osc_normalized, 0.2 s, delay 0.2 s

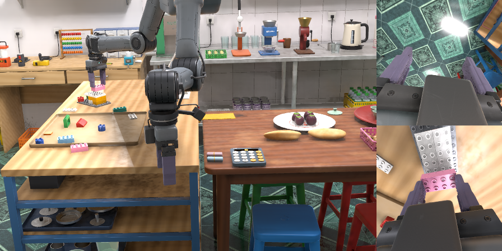R 350 -637 960, 0 0 -100, -79 -61 0, 57. L 203 736 1050, 0 0 -100, 0 -100 0, 94. Base. Camera 343 1828 1527, -17 -93 -31, -98 19 -3

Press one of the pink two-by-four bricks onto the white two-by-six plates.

[-0.002, 0.002, -0.007, 0.000, 0.000, 0.000, 0.01, 0.000, 0.000, 0.000, 0.000, 0.000, 0.000, -1.00, 0.000, 0.000, 0.000]
